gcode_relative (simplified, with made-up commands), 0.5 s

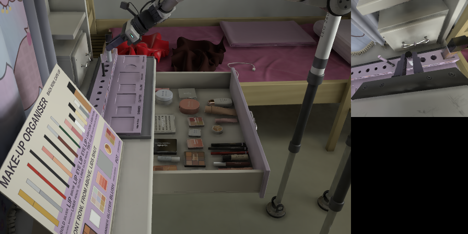R 869 -336 255, 80 -13 -58, -17 -99 -1, 17. Base. Camera 884 899 804, -17 -80 -58, -98 20 2

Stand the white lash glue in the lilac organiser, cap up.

G91 G1 X11.6 Y-2.0 Z-4.1 A0.0 B0.0 C0.0 S11.7
